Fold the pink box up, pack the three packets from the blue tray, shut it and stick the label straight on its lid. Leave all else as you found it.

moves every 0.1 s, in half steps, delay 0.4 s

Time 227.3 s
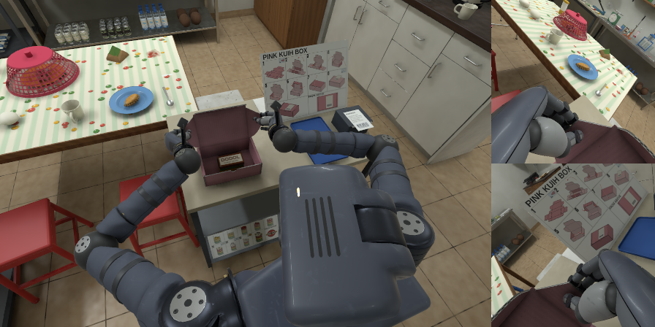C554 R521668426429545555567515573000t515540623i521553624m503552625r487552622l473552609e616654378 L459668407528544585596485476000t515459623i520447625m503448626r488447622l473451609e420663301

R496500497t501515494i499493497m501494497r501497499 L504500500t502483493i500510496m502507497r500503499
R492498493t500499500i500499500m500499500r500499500e491512500 L511500499t500501500i500501500m500501500r500501500
R488498488t500499500i500502500m500502500r500502500l500502500e491518500 L516498497t500501500i500498500m500499500r500498500l500498500
R488498484499496503500t500498500i500503500m500503500r500503500l500503500e490518498 L522496494499502498500t500502500i499497500m499497500r500497500l500497500
R484496481499494503500t500497500i500504500m500504500r500505500l500505500e492522497 L525496493501506497500t500503499i500496499m500496499r500495500l499495500
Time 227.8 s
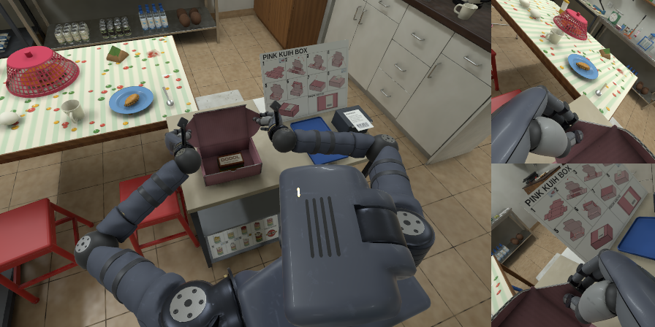C554 R521669426430545555567515573000t515540623i521553624m503552625r487552622l473552609e616654378 L459668407528545585596484476000t515459623i520447625m503448626r488447622l473451609e420663301

R481496478499492503500t500492500i500508500m500511499r500510500l499511500e488530494 L528496493501508497500t500508500i500493500m500492499r500489501l499487501
R478496477499490503500t500483501i500519500m500518499r500519500l499518500e488532493 L530496493501510497500t500516500i500484499m500485499r501488499l498480500
R476496478499488503500t500477501i500525500m500528498r500520500l499521501e489534492 L531496496501514497500t500522501i500479499m500475498r500479499l499478500
R474498481499486503500t500476501i500534498m501531497r500521500l500525500e490526494 L532498498500514496500t500525501i500471498m501473497r500477499l501476500
R473500484497486504500i500528497m503525497l500515500 L531498501500514496500t500517500i500472496m502476496r499481500l499481500
